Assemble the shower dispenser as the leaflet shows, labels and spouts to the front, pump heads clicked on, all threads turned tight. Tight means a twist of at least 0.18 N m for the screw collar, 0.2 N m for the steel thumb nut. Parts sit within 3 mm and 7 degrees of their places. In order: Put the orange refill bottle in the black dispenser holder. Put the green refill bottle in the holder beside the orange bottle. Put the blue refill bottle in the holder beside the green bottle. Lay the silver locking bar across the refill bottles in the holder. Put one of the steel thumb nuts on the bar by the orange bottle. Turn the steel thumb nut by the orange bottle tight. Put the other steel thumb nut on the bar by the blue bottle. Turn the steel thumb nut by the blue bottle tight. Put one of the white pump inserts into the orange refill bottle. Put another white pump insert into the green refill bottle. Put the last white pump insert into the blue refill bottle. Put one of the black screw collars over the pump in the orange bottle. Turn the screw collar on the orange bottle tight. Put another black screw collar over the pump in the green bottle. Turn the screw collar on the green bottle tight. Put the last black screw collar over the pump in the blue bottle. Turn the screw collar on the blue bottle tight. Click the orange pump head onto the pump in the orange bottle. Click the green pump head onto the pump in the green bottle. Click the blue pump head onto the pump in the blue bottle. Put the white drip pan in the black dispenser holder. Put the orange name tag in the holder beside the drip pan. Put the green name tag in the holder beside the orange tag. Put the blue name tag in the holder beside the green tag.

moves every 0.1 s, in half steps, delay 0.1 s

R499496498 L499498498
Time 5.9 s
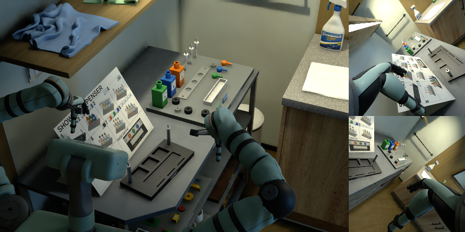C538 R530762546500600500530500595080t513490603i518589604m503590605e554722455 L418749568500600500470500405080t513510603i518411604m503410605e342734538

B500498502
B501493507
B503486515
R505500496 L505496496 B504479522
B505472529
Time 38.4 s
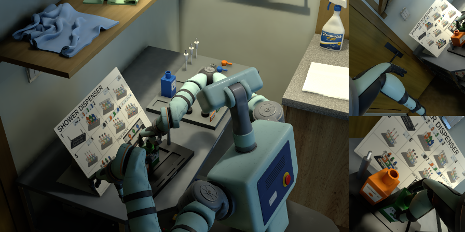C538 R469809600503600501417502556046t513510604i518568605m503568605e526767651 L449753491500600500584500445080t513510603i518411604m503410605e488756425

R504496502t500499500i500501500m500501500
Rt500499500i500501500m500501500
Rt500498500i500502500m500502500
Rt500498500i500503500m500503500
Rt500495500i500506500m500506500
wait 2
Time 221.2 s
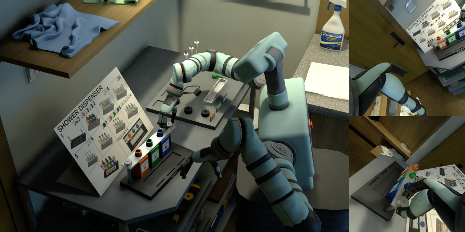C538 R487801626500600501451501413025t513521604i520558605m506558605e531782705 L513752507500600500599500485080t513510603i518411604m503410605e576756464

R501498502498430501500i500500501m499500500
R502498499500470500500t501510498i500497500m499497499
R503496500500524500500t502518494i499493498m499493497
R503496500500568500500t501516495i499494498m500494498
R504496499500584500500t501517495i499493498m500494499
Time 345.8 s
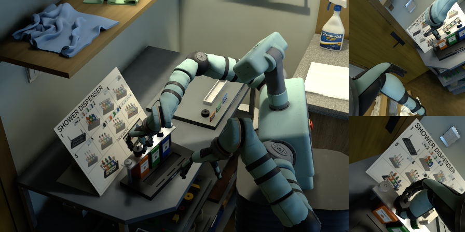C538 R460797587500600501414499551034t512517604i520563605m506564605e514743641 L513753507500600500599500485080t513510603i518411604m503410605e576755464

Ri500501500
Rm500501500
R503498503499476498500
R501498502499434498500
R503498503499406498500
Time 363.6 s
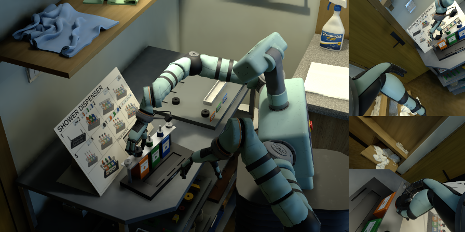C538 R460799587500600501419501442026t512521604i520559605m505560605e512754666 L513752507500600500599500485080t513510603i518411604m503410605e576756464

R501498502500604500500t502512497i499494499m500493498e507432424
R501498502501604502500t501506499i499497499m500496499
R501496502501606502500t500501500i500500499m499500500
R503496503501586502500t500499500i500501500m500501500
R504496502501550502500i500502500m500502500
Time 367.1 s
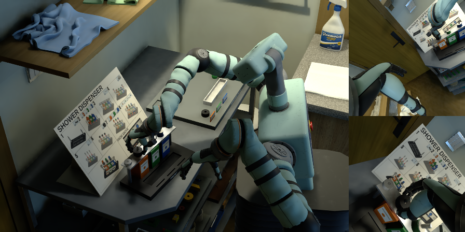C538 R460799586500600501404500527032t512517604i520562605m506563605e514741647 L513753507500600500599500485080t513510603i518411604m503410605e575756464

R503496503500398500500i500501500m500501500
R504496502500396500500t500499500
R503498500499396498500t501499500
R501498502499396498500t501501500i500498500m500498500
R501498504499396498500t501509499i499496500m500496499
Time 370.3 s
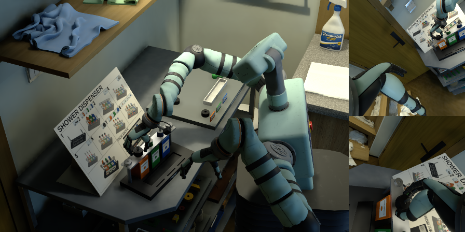C538 R460799587500600501406500466036t513515604i520564605m505564605e512751664 L513753507500600500599500485080t513510603i518411604m503410605e576756464

hold
hold
Rt500505500i500496500m501495500
hold
Ri500495500m500495500
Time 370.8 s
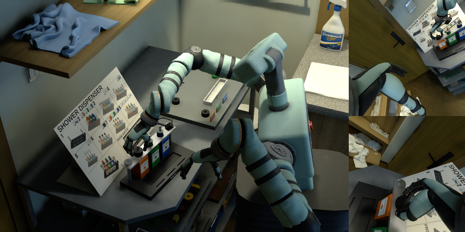C538 R460799586500600501409500459032t513517604i520562605m505561605e512751664 L513753507500600500599500485080t513510603i518411604m503410605e575756464

Rt500498500i500496500m499500500
Ri500496500
Rt501513498i500495499m500494498
Rt502527492i499491497m500488495
Rt502523494m500490497
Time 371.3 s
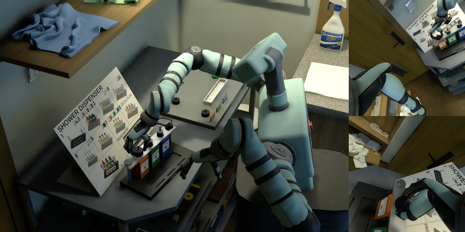C538 R460799586500600501409500459029t513517604i520558605m505559605e512751664 L513753507500600500599500485080t513510603i518411604m503410605e575756464

R503498503500510500500t502522493i499490497m500489496
R503498503500530500500t502523492i499489497m500488496
R503496500500544500500t502524492i498488497
R503498500500548500500t503523493i498489498
R503498503500548500500t506526491i498488497m499485495
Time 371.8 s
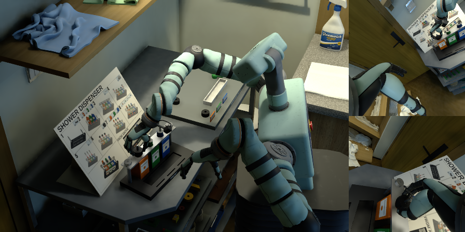C538 R460799586500600500402500482025t509520604i520557605m506559605e513746659 L513753507500600500599500485080t513510603i518411604m503410605e576756464

R503496503500548500500t509529489i498488496m499484493
R501496504501548502500t511530488i498488496m498483493
R502496506501548502500t512528490i498490497
R504496505500538500500t513527490i498491497m498484494
R504496505500520500500t514525491m499485494
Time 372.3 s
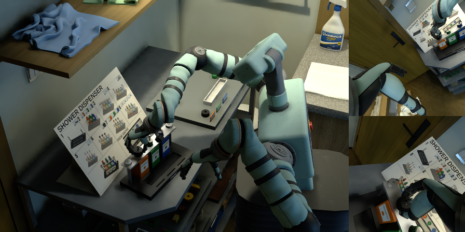C538 R460799586500600500402500522024t506521603i521556605m506560605e514742649 L513753507500600500599500485080t513510603i518411604m503410605e575756464

Rt515523492i497492497
Rt516522493i497493498m499486495
hold
R504496505500510500500t516521493
R504498505500528500500t516521493
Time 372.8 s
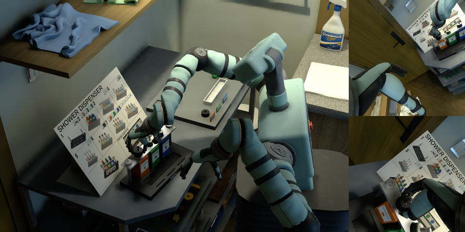C538 R460799586500600500405500532025t508521604i521556605m506560605e515741646 L513753507500600500599500485080t513510603i518411604m503410605e575756464

R503498503500530500500t516521493
R503496503500516500500
hold
hold
R506496508500502500500t498515495i498492497m499485494
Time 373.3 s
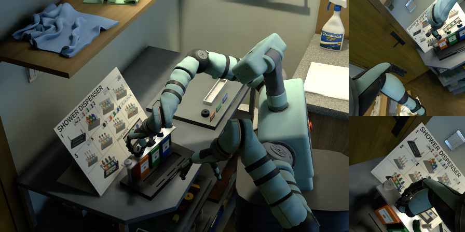C538 R459799586500600500410500544018t523526603i520554604m506559605e515740642 L512753507500600500599500485080t513510603i518411604m503410605e575756464

Rt498508498i499496499m499492498
Rt499500500i500501500m500501500
Rt500499500
Rt500499500i500502500m500501500
Rt500498500i499501500m500502500
Rt499498500i499501500m500503500
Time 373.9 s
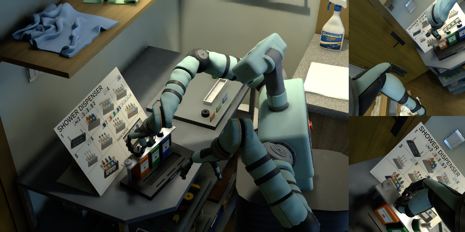C538 R460799586500600500411500545023t524524603i521558605m506561605e515740642 L513753507500600500599500485080t513510603i518411604m503410605e575756464

Rt493493501i499505500m500504500
Rt491491501i499506500m500502500
Rt490491501
Rt492495501
Rt496500501
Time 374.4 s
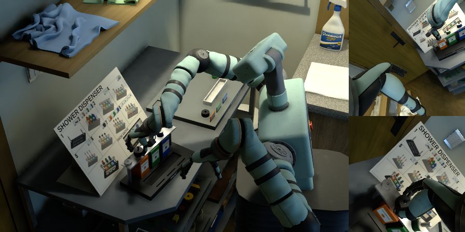C538 R460799587500600500411500545038t515514604i520564605m506564605e515740642 L513753507500600500599500485080t513510603i518411604m503410605e575756464

hold
Rt500502500
hold
hold
R504498502500468500500
R504498502500434500500e487514563
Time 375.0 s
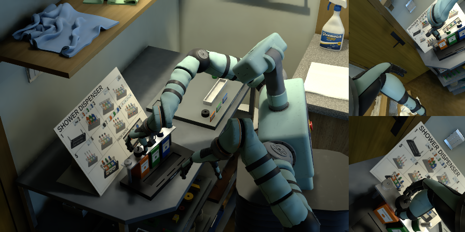C538 R460799586500600501407500536037t513515605i520564605m506564605e515741645 L513753507500600500599500485080t513510603i518411604m503410605e575756464

R503496503500422500500
R503496503500422500500
R503496503499422498500
R503498503499426498500
R501498502498454501500
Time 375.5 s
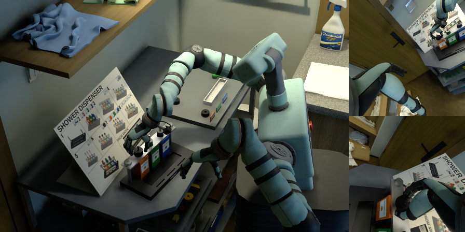C538 R460799587501600501406501465037t513515605i520564605m506564605e512750663 L513753507500600500599500485080t513510603i518411604m503410605e575756464

R501496502
hold
Rt500503500i500498501m500497500
Rt500505500i500493501m500495500
Rt500505500i500490500m500495500
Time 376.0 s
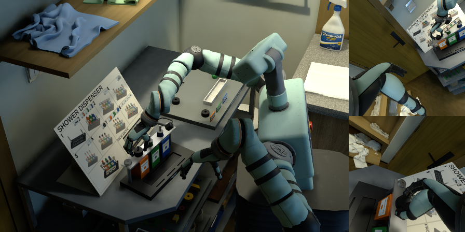C538 R460799586500600501409500459032t513517605i520562606m506562605e512751665 L513753507500600500599500485080t513510603i518411604m503410605e575756464

Rt500505500i500494500m500495500
Rt500506499i500497499m500497499
Rt501521494i499491497m499492497
Rt503532487i498485495m499486494
Rt504534485i498483494m499484493
R503496503500502500500t504533486i498481494m500483493
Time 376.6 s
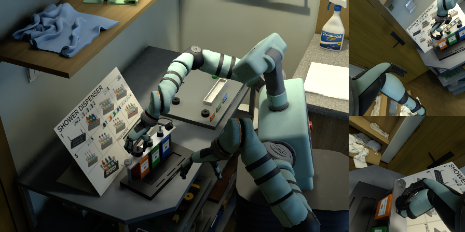C538 R460799586500600500409500459025t513521604i520558605m505559605e512751665 L513753507500600500599500485080t513510603i518411604m503410605e575756464

R504496502500520500500
R503496500500538500500t503531487i497482494
R503496500500546500500t503528489i497485495m499485494
R503496500500548500500t506526491i497487496m499487496
R503496503501548502500t509523493i497489497m499488496
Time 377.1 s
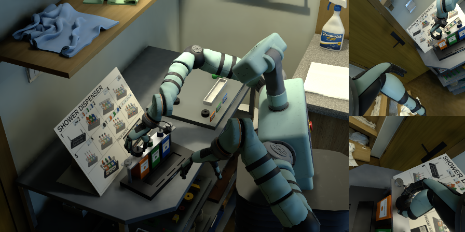C538 R460799586500600500402500482024t508521604i521556605m506560605e512747660 L513753507500600500599500485080t513510603i518411604m503410605e575756464

R502496506501548502500t512521494
R502496506500550500500t514520495i497491498
R504496505500548500500t515519495m498488496
R504496505501530502500t512518495i497492498
R504496507t512518495m498488496
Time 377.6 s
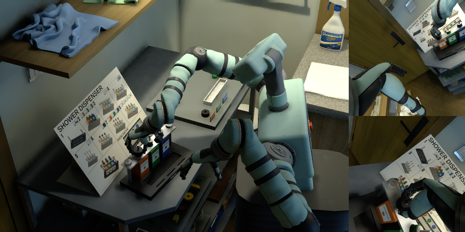C538 R460799586500600500404500528025t508521604i521555605m507561606e514741647 L513753507500600500599500485080t513510603i518411604m503410605e575756464

Ri498494498
Rt504517494i498493497m498486495
Rt502514496i499494498m499489496
Rt500504499i499498500m499496499
Rt499499500i500501500m500501500
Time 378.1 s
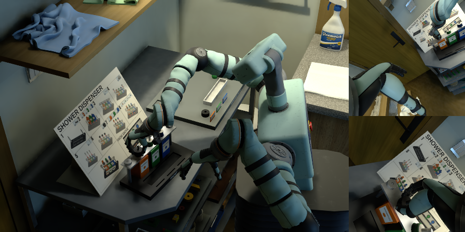C538 R460799586500600500405499530022t518523604i520554605m506561605e515741646 L512753507500600500599500485080t513510603i518411604m503410605e575756464

Rt498498500i500502500m500501500
Rt498498500i500502500m500502500
Rt498498500i499501500m500502500
Rt498494500i499506500m500505500
Rt497493500i499507500m499503500
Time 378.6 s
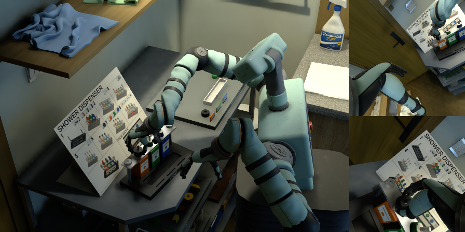C538 R460799587499600501405499531032t516518604i521560605m507565606e515741647 L513753507500600500599500485080t513510603i518411604m503410605e575756464

Rt497494500i499507499m499501499
Rt497498501i500502500
Rt498500500m500499500
hold
hold
R504478502
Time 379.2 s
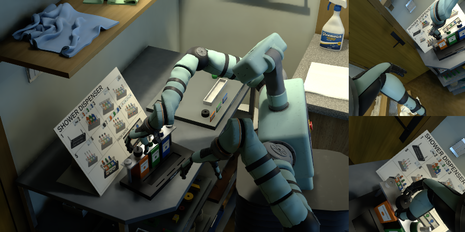C538 R460799587500600501405500530039t513514604i520565605m506565605e515741646 L513753507500600500599500485080t513510603i518411604m503410605e575756464

R504460502
R506448508500498500500
R513444515500494500500t500497500i500502500m500502500
R527458532500486500500
R540480552499478498500
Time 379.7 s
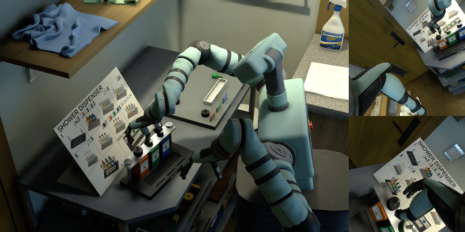C538 R462788589499600501404499527041t513513604i520566605m506566605e517736649 L513753507500600500599500485080t513510603i518411604m503410605e575756464

R553492570499472498500
R563496583500466500500
R568496589500464500500
R569500591500462497500
R568502589500462497500
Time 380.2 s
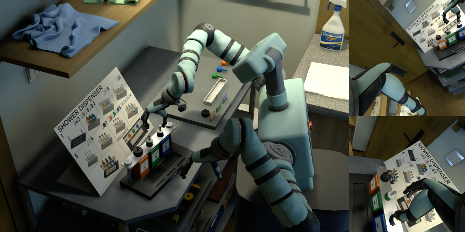C538 R479787612499600500400499493043t513511604i520567605m506567605e526735685 L513753507500600500599500485080t513510603i518411604m503410605e575756464

R567506587500464497500
R566520586500464497500
R564532584502464499500
R566536583502464499500
R565538582500466497500
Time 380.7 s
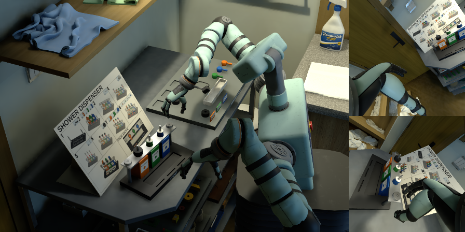C538 R496793635498600500409498460043t513511604i520567605m506567605e548746714 L513753507500600500599500485080t513510603i518411604m503410605e575756464

R563540583500466497500
R562540581500464497500
R563540580500464497500
R563540580502466499500
R562538581502470499500
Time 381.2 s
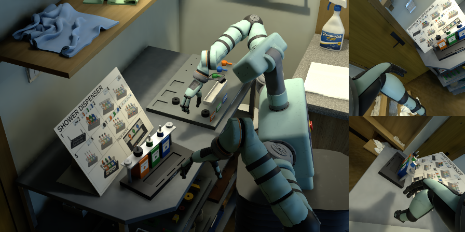C538 R513805657499600500427499432043t513511604i520567605m506567605e581750725 L513752508500600500599500485080t513510603i518411604m503410605e575756464

R558536577500474497500
R549532563499484498500
R537526548
R522526526
R508528509
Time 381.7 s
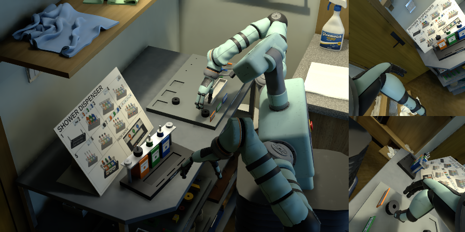C538 R524814672499600499436499424043t513511604i520567605m506567605e599747723 L513752508500600500599500485080t513510603i518411604m503410605e575756464

R503518503
hold
hold
hold
hold
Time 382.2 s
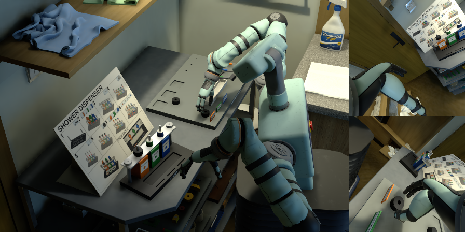C538 R524816672500600499436499424043t513511604i520567605m506567605e599747723 L513752508500600500599500485080t513510603i518411604m503410605e575756464

R502498499
R500498497
hold
hold
hold
R501510494503498500500
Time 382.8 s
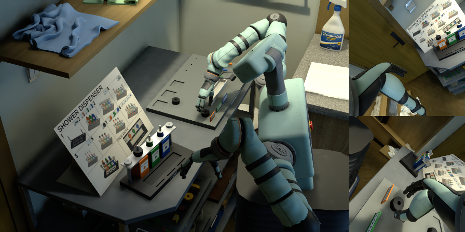C538 R524816672500600499436499424043t513511604i520567605m506567605e598748723 L513752508500600500599500485080t513510603i518411604m503410605e575756464

R499522493t500503500i500497500m500497500
R501526494t500506500i500495500m500495500
R502522499i500495500m500495500
R503512500t500505500i500495500m500494500
Rt500504500i500495500m500495500
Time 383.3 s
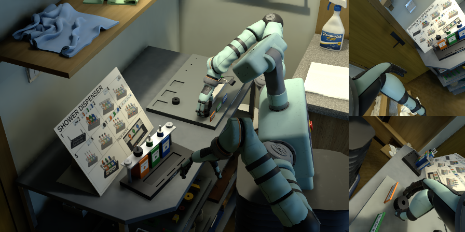C538 R524822671500600500436500423035t513515604i520563605m506563605e595749724 L513752508500600500599500485080t513510603i518411604m503410605e575756464

hold
Rt500504499m500497499
R502494499t501517496i499492498m499492497
R499482496t502526492i498487496m499487495
R495468491500498500500t502523493i498488497m499489496
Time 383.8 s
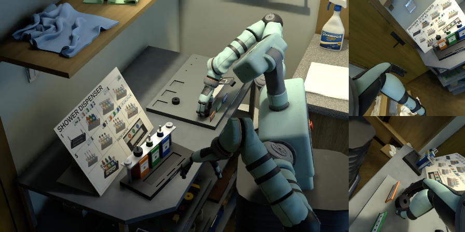C538 R524822671500600500436500423027t513519604i520559605m505558605e595749724 L513752508500600500599500485080t513510603i518411604m503410605e575756464

R484460477500494500500t502521494m500489496
R470458460500490500500t502519495i499490498m500490497
R456456443500488500500t501516496i499491498m500492498
R446452431498484501500t501513497i499493498m500493498e402510503
R442450426498482501500t501510498i499494499m500494499
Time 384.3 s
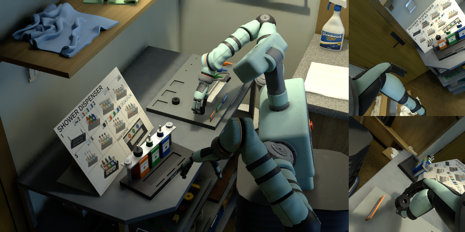C538 R517812662500600501442501419026t513519604i520558605m505558605e585751725 L513752508500600500599500485080t513510603i518411604m503410605e575756464

R443450425500482500500t501508499i500495499m500496499
R446452425498484501500t501507499i500496499
R445450426498484501500t500507499m500497499
R443450425498482501500t500506499i499497499
R443450425500482503500m500498499e409484446
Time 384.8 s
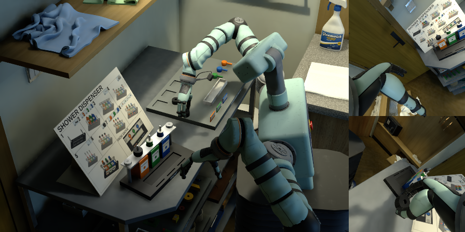C538 R501799642501600500456501410028t513518605i520558605m505558606e555751719 L513752507500600500599500485080t513510603i518411604m503410605e576756464

R443452425500484503500t500506499
R442454426498484501500t500507499m500497499
R440462425498482501500t500509498i500496499m500496498
R439470423497482503500t501510498i500495499
R439482423497484503500m500495499
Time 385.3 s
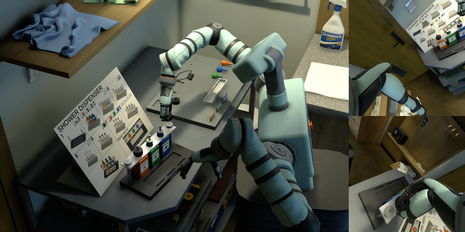C538 R483786618501600500474501403027t512518604i520558605m505558605e527748697 L513753507500600500599500485080t513510603i518411604m503410605e575756464

R443490428500486503500t501512498i499494499m500495499
R454492442500492503500m500494499
R468498461
R483512483498500504500t501510498i499495499m500495498
R495522497t501508498m500496498e495508494
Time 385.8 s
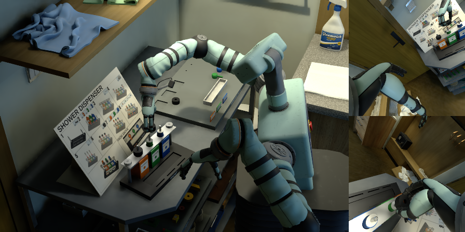C538 R471785602501600500483501402027t512519605i520558605m506558606e518749682 L513753507500600500599500485080t513510603i518411604m503410605e575756464

R500514503498500501500t501507499i499496500m500497499e499504498
R503502503i500497499e497508500
Rt500508498i500496499e497508500
hold
hold
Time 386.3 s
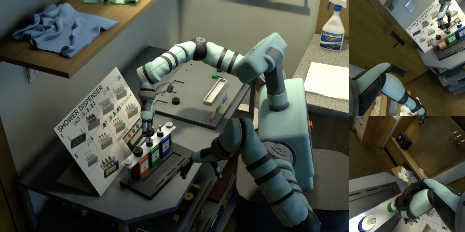C538 R470788601500600500483500402027t513518604i520559605m506558605e517751681 L513753507500600500599500485080t513510603i518411604m503410605e576756464

Rt501509498m500495498
Rt501511498i499494499
Rt501512498m499494498
Rt501513497
R503498503
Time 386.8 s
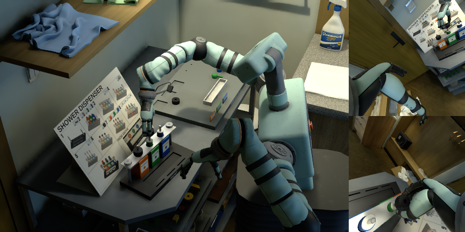C538 R470788601500600499483500402027t513519604i520558605m505558605e517751681 L513753507500600500599500485080t513510603i518411604m503410605e576756464

Rt501511498
R504496502t501510498m500495499
R504496502
Rt501509498i499495499m500496499
R503502500
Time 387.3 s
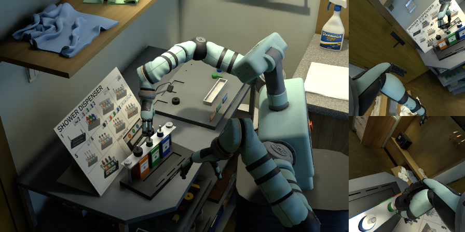C538 R470788601500600499483499402027t513519604i520559606m505558605e517751681 L513753507500600500599500485080t513510603i518411604m503410605e576756464

R504508499t500508499
R503516497503498500500
R502520499
R503520500500500500500
R503518500t501508498i499496499m500497499
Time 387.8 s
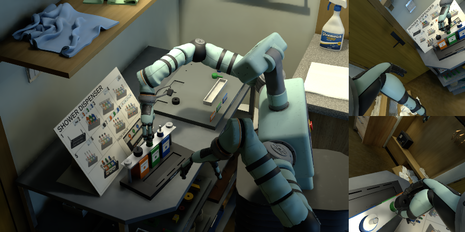C538 R470793601500600501483501401027t512518605i520558606m505558605e516753681 L513753507500600500599500485080t513510603i518411604m503410605e576756464

R501516502t501507499
R503514503
R503510503t500508499
Rt500509498
R501502502t501511498i500496499m500497499
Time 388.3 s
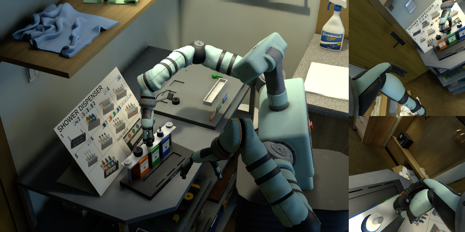C538 R470796601500600500483500401027t512518605i520558605m505558605e516755681 L513753507500600500599500485080t513510603i518411604m503410605e576756464

hold
hold
R504500505t501512497i499495499m500496499
R504498507t501513497
R499496506i499494499
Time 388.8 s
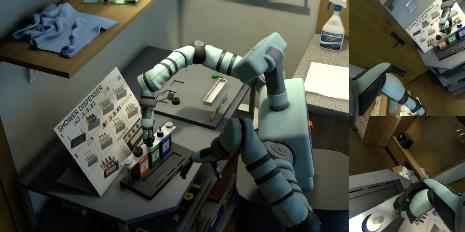C538 R470796601500600500483500401027t513519604i520559605m505558605e516755682 L513753507500600500599500485080t513510603i518411604m503410605e576756464

R497498503m500495499
R497500500m500494499
R500500497
R502500496
R505500496
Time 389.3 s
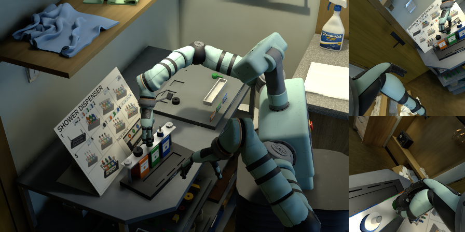C538 R469796601500600500483500401027t513519604i520558605m505558605e516756681 L513752507500600500599500485080t513510603i518411604m503410605e576756464

R507500499t500511498m500496499
R508496501t500510498i499494499
R509494505t500509498i499495499
R508496506
R504496507t501508499i500495499
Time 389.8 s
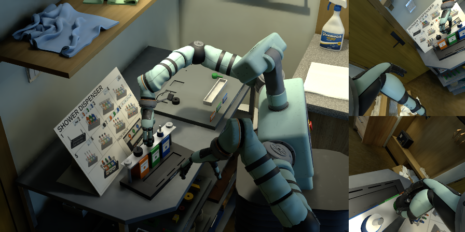C538 R470797600500600500483500401027t511519604i519559606m505559606e516755681 L512753507500600500599500485080t513510603i518411604m503410605e576756464

R502496509t502507499
R502496506
R501496502
hold
R503498500
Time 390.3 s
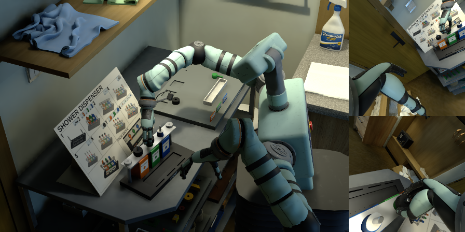C538 R470797601500600500483500401027t512519604i520559606m505559606e516756682 L513753507500600500599500485080t513510603i518411604m503410605e576756464

hold
hold
R503496503500544500500m500496499e513464510
R503496503500586500500
R505496503500598503500
R505496503500600503500
